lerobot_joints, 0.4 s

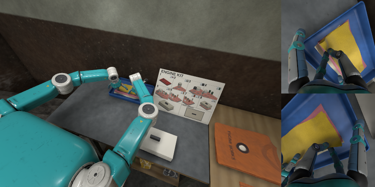R joints 87 29 -73 54 -103 73 27, 665 -139 55, 30 3 -95, -91 -29 -30, 0, tips 0 -6 124, 83 0 119, 0 7 125, -76 0 122. L joints 97 8 -89 33 -93 73 63, 654 37 54, 31 9 -95, 91 27 33, 0, tips 0 7 125, 75 0 122, 0 -5 127, -75 0 121. Torso joints 357. Base. Camera 31 -405 782, 64 25 -72, 39 -92 3
{"right_j1.pos": 86.7, "right_j2.pos": 29.2, "right_j3.pos": -72.8, "right_j4.pos": 54.1, "right_j5.pos": -102.7, "right_j6.pos": 73.0, "right_j7.pos": 26.5, "right_grip.pos": 0, "right_thumb_x.pos": 0.0, "right_thumb_y.pos": -5.9, "right_thumb_z.pos": 123.7, "right_index_x.pos": 83.3, "right_index_y.pos": 0.0, "right_index_z.pos": 118.6, "right_middle_x.pos": 0.0, "right_middle_y.pos": 7.2, "right_middle_z.pos": 125.1, "right_ring_x.pos": -75.7, "right_ring_y.pos": 0.0, "right_ring_z.pos": 121.9, "left_j1.pos": 97.2, "left_j2.pos": 8.2, "left_j3.pos": -88.6, "left_j4.pos": 32.9, "left_j5.pos": -93.0, "left_j6.pos": 72.5, "left_j7.pos": 62.9, "left_grip.pos": 0, "left_thumb_x.pos": 0.0, "left_thumb_y.pos": 6.6, "left_thumb_z.pos": 125.4, "left_index_x.pos": 75.2, "left_index_y.pos": 0.0, "left_index_z.pos": 122.1, "left_middle_x.pos": 0.0, "left_middle_y.pos": -4.6, "left_middle_z.pos": 127.2, "left_ring_x.pos": -75.4, "left_ring_y.pos": 0.0, "left_ring_z.pos": 121.5, "t1.pos": 356.9, "forward.pos": 0.0, "left.pos": 0.0, "turn_left.pos": 0.0}

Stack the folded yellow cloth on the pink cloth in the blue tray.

{"right_j1.pos": 86.7, "right_j2.pos": 29.1, "right_j3.pos": -72.8, "right_j4.pos": 54.1, "right_j5.pos": -102.7, "right_j6.pos": 73.1, "right_j7.pos": 26.5, "right_grip.pos": 18, "right_thumb_x.pos": 0.0, "right_thumb_y.pos": -20.1, "right_thumb_z.pos": 123.2, "right_index_x.pos": 94.5, "right_index_y.pos": 0.0, "right_index_z.pos": 110.5, "right_middle_x.pos": 0.0, "right_middle_y.pos": 20.2, "right_middle_z.pos": 123.5, "right_ring_x.pos": -92.1, "right_ring_y.pos": 0.0, "right_ring_z.pos": 111.9, "left_j1.pos": 97.2, "left_j2.pos": 8.3, "left_j3.pos": -88.6, "left_j4.pos": 32.9, "left_j5.pos": -93.0, "left_j6.pos": 72.5, "left_j7.pos": 62.9, "left_grip.pos": 19, "left_thumb_x.pos": 0.0, "left_thumb_y.pos": 21.2, "left_thumb_z.pos": 123.8, "left_index_x.pos": 91.3, "left_index_y.pos": 0.0, "left_index_z.pos": 112.1, "left_middle_x.pos": 0.0, "left_middle_y.pos": -21.6, "left_middle_z.pos": 125.3, "left_ring_x.pos": -94.8, "left_ring_y.pos": 0.0, "left_ring_z.pos": 109.4, "t1.pos": 356.9, "forward.pos": 0.0, "left.pos": 0.0, "turn_left.pos": 0.0}
